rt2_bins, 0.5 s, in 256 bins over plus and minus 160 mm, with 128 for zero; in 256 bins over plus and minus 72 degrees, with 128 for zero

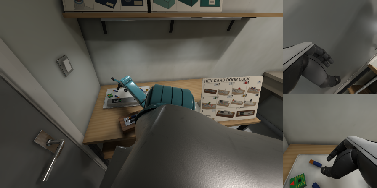R 439 -679 899, 60 1 -80, 0 -100 -1, 10, tips 15 29 124, 15 65 126, 6 43 74. L 117 267 790, 34 -92 -18, -94 -35 -1, 38, tips 15 -20 124, 21 -74 125, 4 -74 125. Base. Head -76 40. Camera 81 -82 1396, 19 -74 -65, -97 -25 0

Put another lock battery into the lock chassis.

0 141 113 117 128 130 121 228 128 128 128 128 128 128 128 128 128 128 128 128 128 128 128 152 128 128 128 128 128 128 128 128 128 128 128 128 128 128
